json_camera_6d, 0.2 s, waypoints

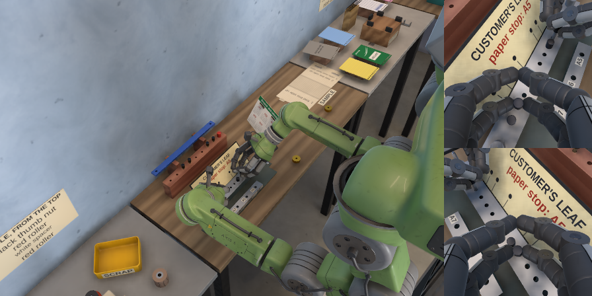R 54 68 1289, -64 66 40, -30 -69 65, 0, tips 18 -7 146, 18 6 146, -18 11 147, -18 -12 147. L -18 135 1234, 19 -4 98, 97 14 -19, 0, tips 18 6 146, 18 -7 146, -18 -11 147, -18 13 147. Base. Camera 1078, -5 -67 -74
{"right": {"position": [0.054, 0.068, 1.289], "rotation": [-0.706, -0.297, -0.643, -0.304, -0.694, 0.653], "gripper": 0.000, "thumb": [0.018, -0.007, 0.146], "index": [0.018, 0.006, 0.146], "middle": [-0.018, 0.011, 0.147], "ring": [-0.018, -0.012, 0.147]}, "left": {"position": [-0.018, 0.135, 1.234], "rotation": [0.125, -0.990, -0.068, 0.973, 0.136, -0.187], "gripper": 0.000, "thumb": [0.018, 0.006, 0.146], "index": [0.018, -0.007, 0.146], "middle": [-0.018, -0.011, 0.147], "ring": [-0.018, 0.013, 0.147]}, "base": [0.000, 0.000, 0.000]}

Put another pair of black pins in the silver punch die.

{"right": {"position": [0.054, 0.072, 1.293], "rotation": [-0.706, -0.297, -0.643, -0.304, -0.694, 0.653], "gripper": 0.000, "thumb": [0.018, -0.006, 0.145], "index": [0.018, 0.003, 0.144], "middle": [-0.018, 0.004, 0.144], "ring": [-0.018, -0.005, 0.144]}, "left": {"position": [-0.017, 0.139, 1.239], "rotation": [0.125, -0.990, -0.068, 0.973, 0.136, -0.186], "gripper": 0.000, "thumb": [0.018, 0.004, 0.145], "index": [0.018, -0.003, 0.144], "middle": [-0.018, -0.005, 0.145], "ring": [-0.018, 0.006, 0.144]}, "base": [0.000, 0.000, 0.000]}
